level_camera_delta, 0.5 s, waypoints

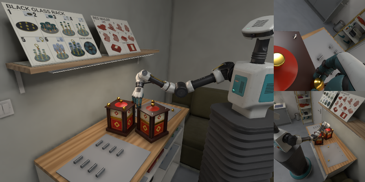R 24 487 1058, 1 100 0, -24 0 -97, 19, tips 15 29 124, 24 62 125, 6 64 125, -10 40 64, -21 39 58. Base. Camera 724, 0 33 94, 100 0 0

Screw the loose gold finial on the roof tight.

R499499500501606500485t501509497i499496499m500495498r500500496l501501496 B500500500
